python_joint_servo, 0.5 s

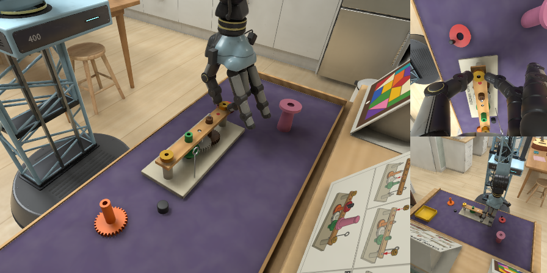R joints -5 36 2 106 -1 38 21, 705 70 903, 1 0 -100, 97 -23 0, 22, tips 0 -23 175, 30 107 171, 0 22 177, -30 104 173. Torso joints 492. Camera 934 -464 1277, -35 67 -65, 87 49 4
arm.servo_j([-0.084, 0.622, 0.030, 1.846, -0.026, 0.669, 0.366])
arm.gripper.move(0.022)
arm.move_thumb(0.000, -0.023, 0.175)
arm.move_index(0.030, 0.107, 0.171)
arm.move_middle(0.000, 0.022, 0.177)
arm.move_ring(-0.030, 0.104, 0.173)
torso.move(0.492)

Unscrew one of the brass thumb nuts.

arm.servo_j([0.112, 0.642, 0.285, 1.844, -0.264, 0.688, -0.455])
arm.gripper.move(0.007)
arm.move_thumb(0.000, -0.013, 0.172)
arm.move_index(0.030, 0.106, 0.171)
arm.move_middle(0.000, 0.007, 0.171)
arm.move_ring(-0.030, 0.108, 0.170)
